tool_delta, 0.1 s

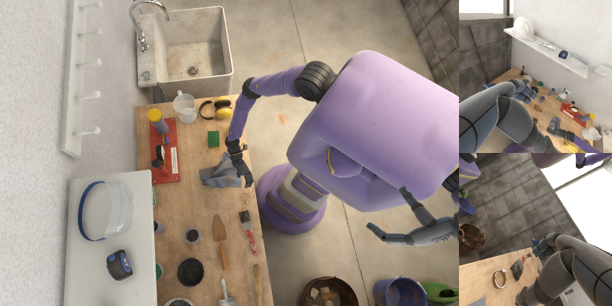R 68 1346 309, -6 81 -58, 53 -47 -71, 67, tips 17 -1 105, 26 82 107, 7 82 107. L 349 613 73, -43 61 67, 55 -41 73, 83, tips 17 11 104, 26 -92 107, 7 -92 107. Camera 1463, 0 95 32, 100 0 0

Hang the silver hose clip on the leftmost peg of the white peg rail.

R508489518500503513502t500498500i500500500m500500500 L500500500500500500500
